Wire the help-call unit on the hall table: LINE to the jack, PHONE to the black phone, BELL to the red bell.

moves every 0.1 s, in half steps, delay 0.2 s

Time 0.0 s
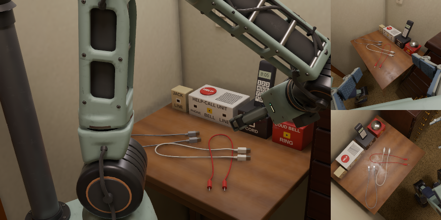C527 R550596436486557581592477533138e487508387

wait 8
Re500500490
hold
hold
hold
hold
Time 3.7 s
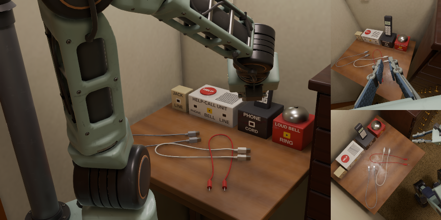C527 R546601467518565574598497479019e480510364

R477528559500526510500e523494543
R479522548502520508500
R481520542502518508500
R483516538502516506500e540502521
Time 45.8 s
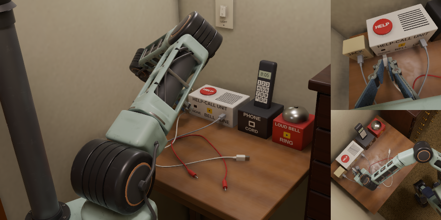C527 R511657566542578546574500433014e516565462

R510500510
R508500510
R508500508
R506500508
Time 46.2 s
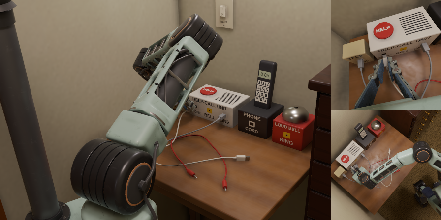C527 R513657568542578546574500433014e516567463

R508500508
R508500508
hold
hold
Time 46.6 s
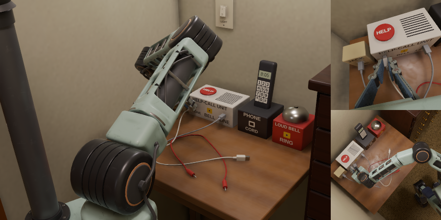C527 R514657569542578546574500433014e516568463

R504500504
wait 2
R506500506
R510500510
R514500514
R516500516
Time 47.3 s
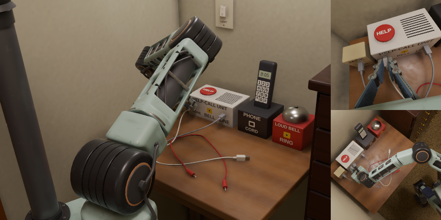C527 R514657570542579546574500433014e516568463

R518500518
R520500520
R520500522
R523500523
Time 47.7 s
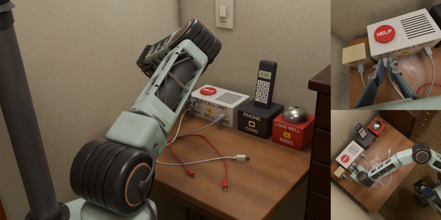C527 R515657571541579545574500433014e516569464

R525500525
R500504502500500500500
R500504502
hold
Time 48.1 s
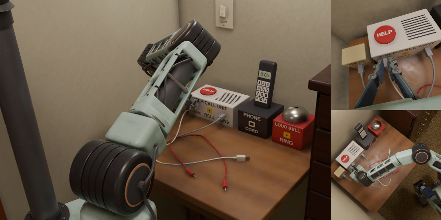C527 R515658571541580544574499433014e516570464

hold
hold
hold
R498504498
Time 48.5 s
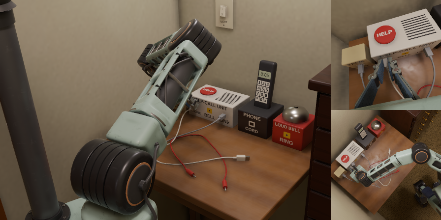C527 R515658571541580544574499433014e515569464

R496504496
hold
hold
R494502496
hold
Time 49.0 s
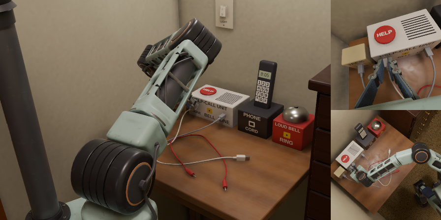C527 R515658571541579545574499433014e516569464

hold
R496502496
R498502498498500502512
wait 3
R498498498
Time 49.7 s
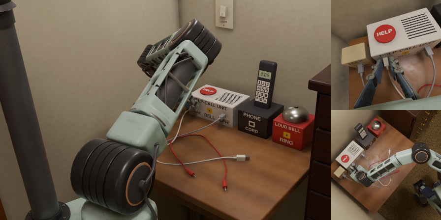C527 R515658571541580544574499433026e516569464

R492484488
R483466472
R483450446498506498500
R486444426496514496500
